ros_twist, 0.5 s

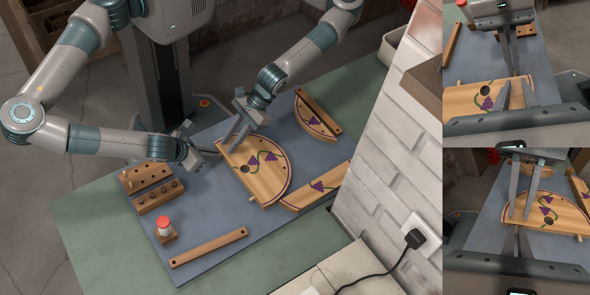R 492 -200 810, 10 69 -71, 99 -13 1, 8. L 498 -152 830, -9 -57 -82, -99 15 0, 29. Base. Camera 1108 -696 1966, -44 37 -81, 65 76 -1

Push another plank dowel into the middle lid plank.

right_twist: {linear: {x: 0.002, y: -0.016, z: 0.000}, angular: {x: -0.03, y: 0.01, z: -0.01}}
right_gripper: {position: 0.000}
left_twist: {linear: {x: 0.005, y: 0.001, z: 0.034}, angular: {x: -0.04, y: -0.01, z: 0.01}}
left_gripper: {position: 0.029}
cmd_vel: {linear: {x: 0.000, y: 0.000}, angular: {z: 0.000}}
